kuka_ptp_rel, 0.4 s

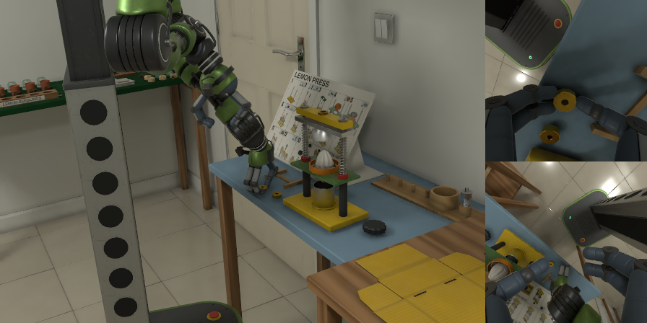R joints -69 -46 134 -40 -91 -86, 181 -161 280, 0 0 -100, -91 43 0, 42, tips 0 -30 130, 12 29 131, -12 29 131. L joints -52 2 50 -47 -62 -62, 321 28 3, 0 0 -100, 77 63 0, 23, tips 0 20 130, 12 -19 131, -12 -20 131. Torso joints 837. Base. Camera -57 -1525 732, 19 91 -37, 97 -23 -7

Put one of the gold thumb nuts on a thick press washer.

L: PTP_REL {A1 -0.07, A2 -0.30, A3 0.73, A4 0.18, A5 -0.34, A6 -0.30}
L: GRIP(6.0)
L: SET_thumb({thumb_x 0.0, thumb_y -1.4, thumb_z -2.1})
L: SET_index({index_x 0.0, index_y -0.5, index_z -1.6})
L: SET_middle({middle_x 0.0, middle_y -0.9, middle_z -1.6})
